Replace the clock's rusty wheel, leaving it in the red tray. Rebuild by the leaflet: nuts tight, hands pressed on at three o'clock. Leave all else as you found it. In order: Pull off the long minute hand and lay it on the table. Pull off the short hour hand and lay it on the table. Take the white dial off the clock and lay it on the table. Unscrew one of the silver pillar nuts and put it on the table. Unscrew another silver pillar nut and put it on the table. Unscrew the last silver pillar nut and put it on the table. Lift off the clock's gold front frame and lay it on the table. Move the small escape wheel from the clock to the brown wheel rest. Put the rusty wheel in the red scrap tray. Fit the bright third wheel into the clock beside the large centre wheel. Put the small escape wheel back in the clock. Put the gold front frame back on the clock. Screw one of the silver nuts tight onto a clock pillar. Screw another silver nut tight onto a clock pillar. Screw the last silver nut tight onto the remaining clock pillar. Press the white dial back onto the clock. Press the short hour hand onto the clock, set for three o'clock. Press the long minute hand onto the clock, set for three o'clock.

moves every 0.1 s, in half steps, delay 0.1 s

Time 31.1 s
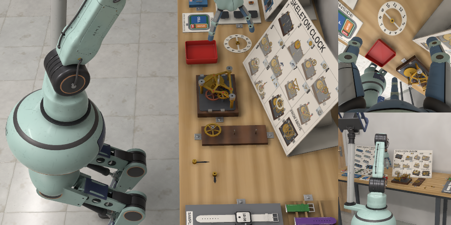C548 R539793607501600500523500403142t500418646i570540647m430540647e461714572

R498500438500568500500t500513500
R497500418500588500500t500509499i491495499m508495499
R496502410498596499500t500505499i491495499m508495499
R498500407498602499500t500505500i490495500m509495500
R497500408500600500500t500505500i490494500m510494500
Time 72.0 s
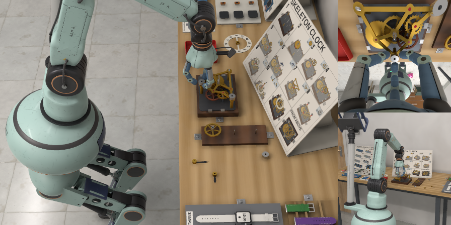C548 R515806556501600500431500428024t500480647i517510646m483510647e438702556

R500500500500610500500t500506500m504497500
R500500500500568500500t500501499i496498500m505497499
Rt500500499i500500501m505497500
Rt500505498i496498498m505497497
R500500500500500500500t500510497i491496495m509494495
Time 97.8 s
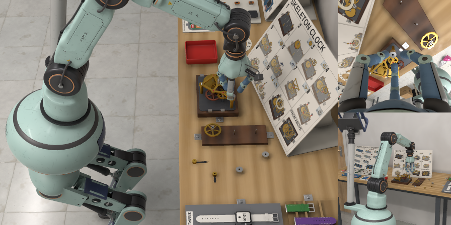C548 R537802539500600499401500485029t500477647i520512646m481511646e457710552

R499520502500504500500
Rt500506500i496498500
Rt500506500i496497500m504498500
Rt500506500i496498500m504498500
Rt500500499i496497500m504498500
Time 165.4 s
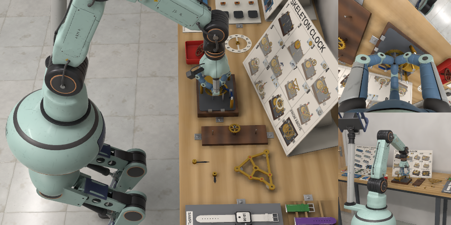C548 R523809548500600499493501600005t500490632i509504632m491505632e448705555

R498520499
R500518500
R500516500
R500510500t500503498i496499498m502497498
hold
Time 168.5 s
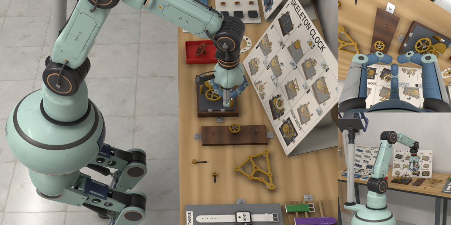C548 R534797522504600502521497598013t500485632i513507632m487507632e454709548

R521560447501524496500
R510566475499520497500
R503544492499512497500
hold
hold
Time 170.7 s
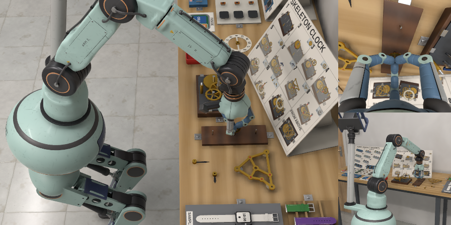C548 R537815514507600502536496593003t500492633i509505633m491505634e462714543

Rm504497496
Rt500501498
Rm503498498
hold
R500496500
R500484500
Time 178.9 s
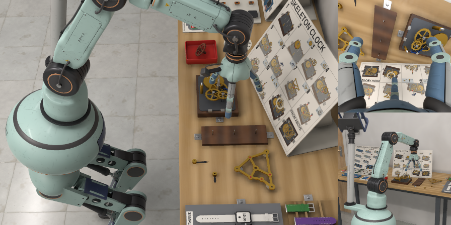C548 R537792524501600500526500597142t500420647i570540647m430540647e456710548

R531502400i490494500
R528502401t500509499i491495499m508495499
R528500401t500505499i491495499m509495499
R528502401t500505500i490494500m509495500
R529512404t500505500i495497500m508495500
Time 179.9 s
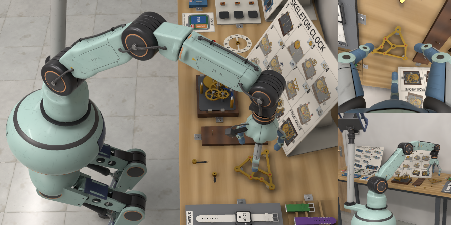C548 R550808481500600500526500597097t500440647i547527646m453528647e477734525

R500542500t500505500i496498500m504497500
Rt500503500i501501500m499500500
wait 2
Rm499501500
hold
R500504500
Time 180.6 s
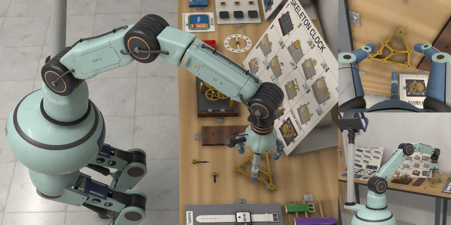C548 R550813481500600500526500597096t500444647i548528646m452528647e477734525

R500520500
R502534501500498500500
R502534501
R500526500
R497514501
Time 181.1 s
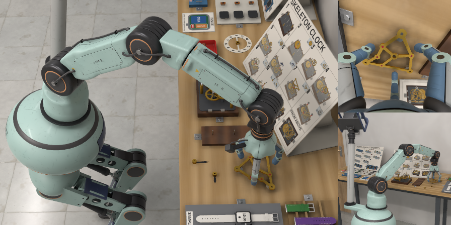C548 R550820481500600500525500597096t500444647i548528646m452528647e478736524

hold
hold
Rt500505500i495497500m504498500
hold
Rm504498500
Rt500504500i495497500m504497500
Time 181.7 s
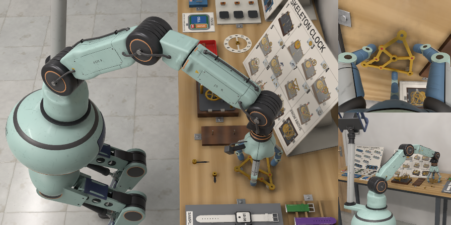C548 R550821481500600500525500597088t500448647i545526646m455526647e478736524

Rt500504500m504497500
Rt500504500i496497500m504497500
Rt500505500i496497500m504498500
Rt500505500i496498500m500501500
Rt500502500i497499500m503499500
Rt500505499i492496499m508495499
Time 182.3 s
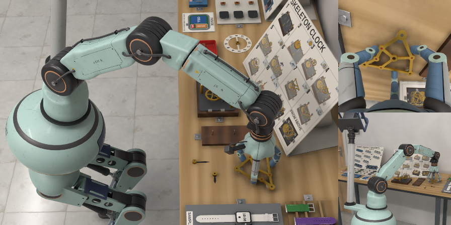C548 R550821481500600500525500597078t500454647i540523647m458524647e478736524

Rt500509499i488493498m514492498
Rt500510498i486492497m515492497
hold
hold
R500488500m513493498
R500472500
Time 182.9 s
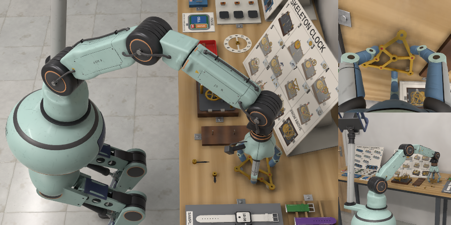C548 R550820481500600500525500597076t500455646i540523646m459523647e478736524

R501446498
R500424500
R499406502
R499400509
R490420539
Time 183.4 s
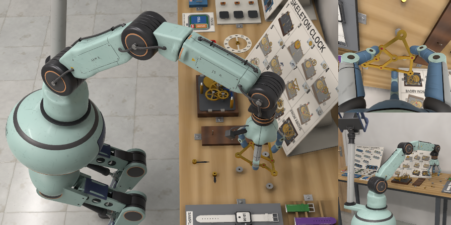C548 R550797483501600499525500597076t500454646i540523646m459523647e475731526

R481450571
R472472595
R469490602
R469498602
R469500602
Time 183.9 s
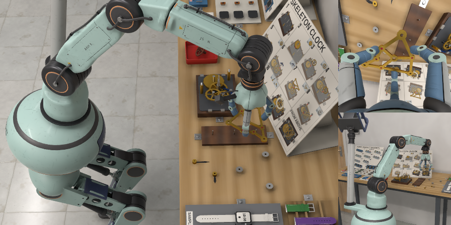C548 R543792507501600499525501597076t500454646i540523646m459523647e464716541

R471500604
R470500605
R469498602
R469498602502502501500
R471500604
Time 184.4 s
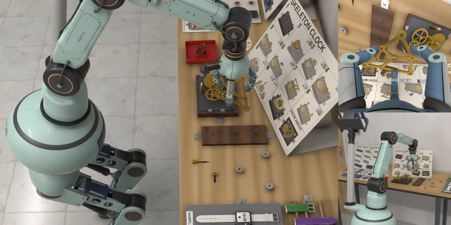C548 R534792535501600499526501597076t500455646i540523646m459523647e452708552

R471502604
R474514589
R480526566m514494498
R489520534
R498506511
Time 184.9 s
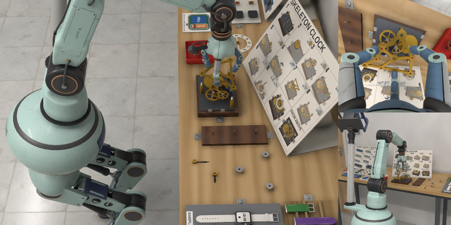C548 R528796556501600499526500597076t500455646i540523646m460523647e446705556

hold
hold
R501504498
R501512498501502498500
R500518500
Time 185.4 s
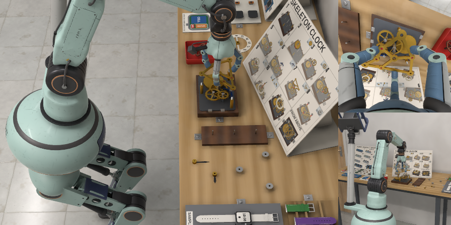C548 R528798556501600500526499596076t500455646i540523646m460523647e447705556

R498522499
R500524500498500499500
R500524500
R500518500
R500508500
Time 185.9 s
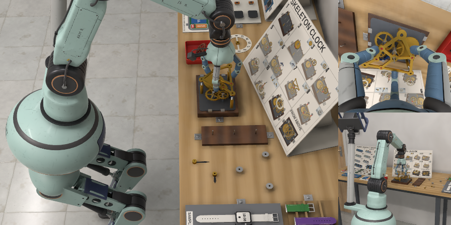C548 R528804556502600500527500596076t500455646i540523646m460523647e449706556

R500504500
R500504500
hold
hold
R500500500
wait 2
R500502500
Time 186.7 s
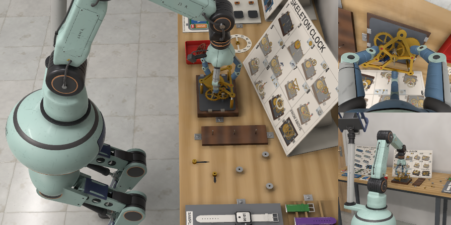C548 R528805556502600500527500596076t500455646i540523646m460523647e449706556

R500506500
R500508500
R500508500
R500508500
R500508500
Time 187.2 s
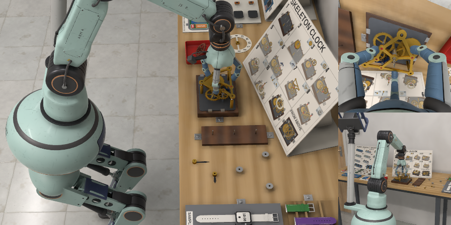C548 R528807556502600500527500596076t500455646i540523646m460523647e450707556

R500510500
R500510500
R500506500
hold
hold
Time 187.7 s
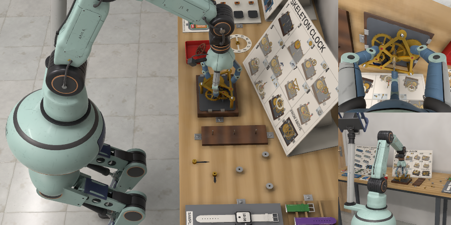C548 R528809556502600500527500596077t500454646i540523646m459524647e451707556

R500500500t500505499i493496499m507497499
Rt500499500i500500501m501500500
Rt500498500i502501500m498501500
Rt500496500i503502500m496502500
Rt500494500i505503500m495503500
Rm496502500
Rt500497500i502502500m498501500
hold
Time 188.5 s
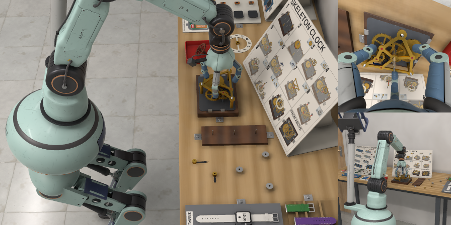C548 R528809556502600500527500596089t500447646i545526647m454527647e451707556

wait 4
R500466500
R499432497500502500500t500506500i495497500m505497500
R505430479499512502500t500512500i490494500m510494500
R515444457501526503500t500512500i490494500m510494500
R527472429502540501500t500512500i490494500m510494500
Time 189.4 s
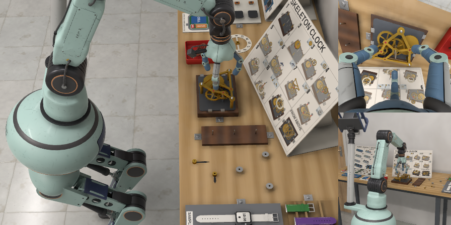C548 R530795551501600500536500593071t500457646i538522647m462522647e447705556

R532490406500550500500t500512500i490494500m511494500
R535498395500554500500t500512500i489494500m511494500
R535500395500554500500t500512500i489494500m511494500
R535502395498554499500t500502500i497498499m503498499
R535502395498554499500t500505498i493495497m507495497
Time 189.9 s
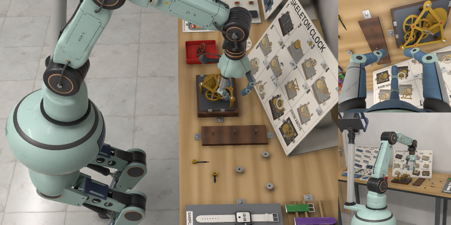C548 R538793527501600501573499568040t500474647i524514647m475515647e458711547

R535500395499554502500t500501499i498498499m502499499
R535500395499554502500t500506499i494496499m506496499
R533502397498554499500t500508498i491495497m509495497
R535502395498554499500t500508497i490494496m510494496
R533502397498554499500t500498501i501501501m499501501
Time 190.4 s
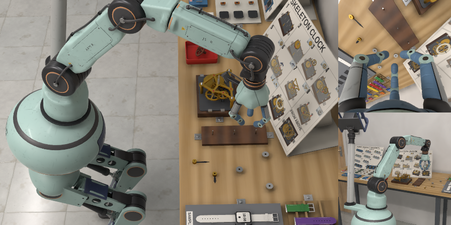C548 R547793498501600500598499522022t500480644i516509644m484509644e471724533

R535502398498554499500t500494503i506504504m494504504
R532506410498548499500
R527512421498540499500
R523524434498540499500
R518556445500548500500
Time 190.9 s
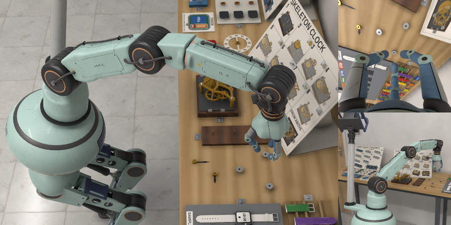C548 R556796471501600500596499472031t500476647i520512647m480512647e483749515

R514584461500550500500
R508590481500546500500
R502576497500538500500
R502540501498520499500
R502510501
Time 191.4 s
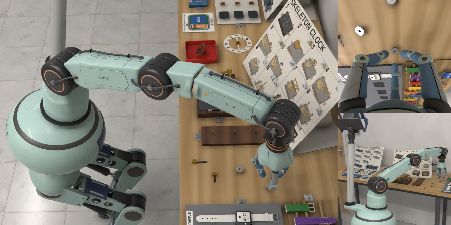C548 R558815466501600500579500439031t500476647i520512647m480512647e485756513

hold
hold
hold
R498516499
R498532499
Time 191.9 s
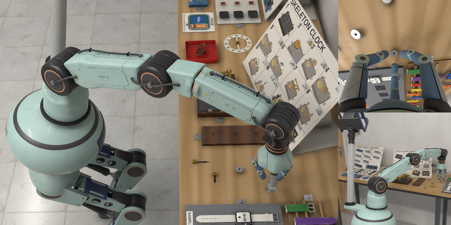C548 R558816466501600500579499439031t500476647i520512647m480512647e485755513

R498532499
R500526500
R500514500
hold
hold
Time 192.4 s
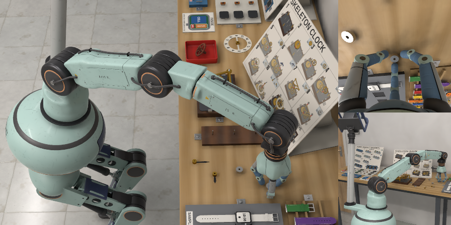C548 R558822465501600500579499439031t500476647i520512647m480512647e485756513

Rt500505500i495497500m505497500
hold
Rt500505500i495497500m505497500
Rt500505500i495497500m505497500
Rt500505500i495497500m505497500
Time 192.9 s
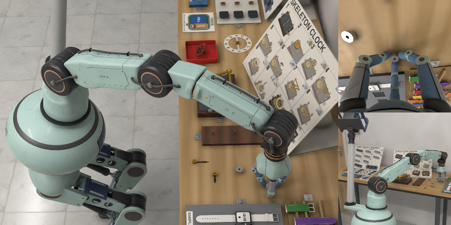C548 R558822465501600500579499439018t500483647i514508647m486509647e485755513

Rt500505500i495497500m505497500
Rt500502499i497498498m503498498
Rt500505498i493496496m507496496
Rt500508495i489493493m511494493
Rt500508496i489494494m510494494
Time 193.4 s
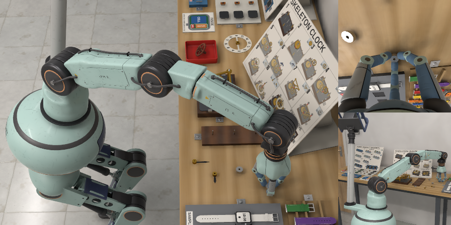C548 R558822465501600500579499439015t500484647i513507647m487508647e485755513

hold
hold
R500474500500488500500
R500446500500468500500
R500420500500440500500
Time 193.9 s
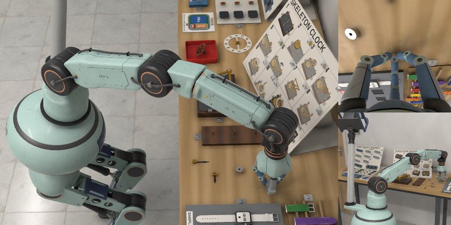C548 R558814465501600500589499454014t500484646i513507647m487508646e485755513

R499406502500414500500
R494406520500402500500
R489418541500402500500
R484444559500410500500
R481476567500422500500
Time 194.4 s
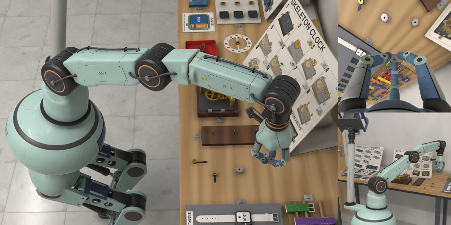C548 R556794473501600500595499532014t500484646i513507647m487508646e482745518

R478490575500424500500
R475494587499414502500
R472498599499404502500
R472498602500400500500
R470498601502398501500
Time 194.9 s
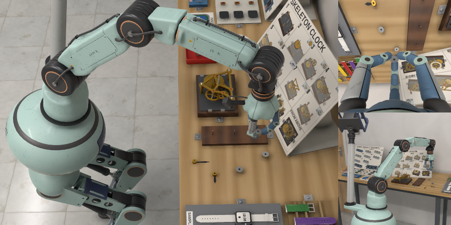C548 R549793498501600499538500592014t500484646i513507647m487508646e470723535

R472500599502400501500
R473500600500400500500
R472498602500400500500
R470502601500400500500
R472514599502398501500
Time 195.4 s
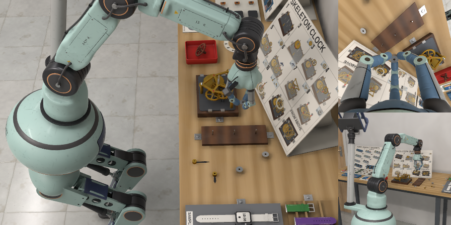C548 R541794526501600499446502584014t500484646i513507647m487508646e459712548

R476526585502406501500
R486542553500428500500
R494544523500454500500
R498526506502478501500
R499508502
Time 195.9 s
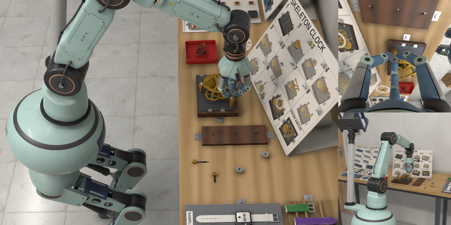C548 R537802539501600499408501540014t500484646i513507647m487508646e457710552

hold
hold
R500504500
R500508500t500510495i486494492m512492493
R498510499t500511495i486493492
R498510499m513491493
